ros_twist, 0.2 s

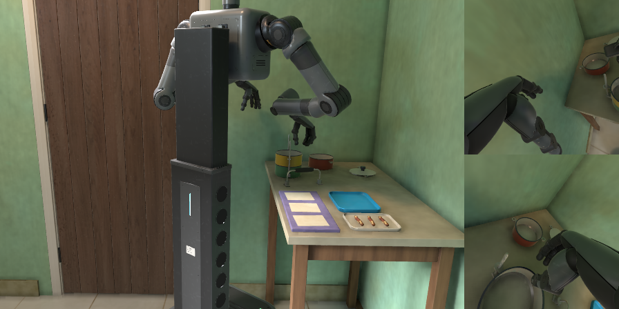R 423 -117 972, -6 8 -100, 87 -49 -9, 29, tips 16 24 123, 26 70 125, 6 69 124, -14 64 120. L 379 142 1111, -1 0 -100, -100 0 1, 96, tips 17 13 122, 29 -106 123, 6 -107 125, -18 -107 121. Base. Camera -1145 -983 1343, 76 61 -24, 63 -78 2

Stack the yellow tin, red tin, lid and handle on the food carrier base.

right_twist: {linear: {x: 0.002, y: 0.000, z: 0.164}, angular: {x: 0.00, y: 0.00, z: 0.00}}
right_gripper: {position: 0.032}
right_thumb: {thumb_x: 0.000, thumb_y: 0.000, thumb_z: 0.000}
right_index: {index_x: 0.000, index_y: 0.000, index_z: 0.000}
right_middle: {middle_x: 0.000, middle_y: 0.000, middle_z: 0.000}
right_ring: {ring_x: -0.004, ring_y: 0.022, ring_z: 0.005}
left_twist: {linear: {x: 0.000, y: 0.000, z: 0.000}, angular: {x: 0.00, y: 0.00, z: 0.00}}
left_gripper: {position: 0.096}
left_thumb: {thumb_x: 0.000, thumb_y: 0.000, thumb_z: 0.000}
left_index: {index_x: 0.000, index_y: 0.000, index_z: 0.000}
left_middle: {middle_x: 0.000, middle_y: 0.000, middle_z: 0.000}
left_ring: {ring_x: 0.000, ring_y: 0.000, ring_z: 0.000}
cmd_vel: {linear: {x: 0.000, y: 0.000}, angular: {z: 0.00}}
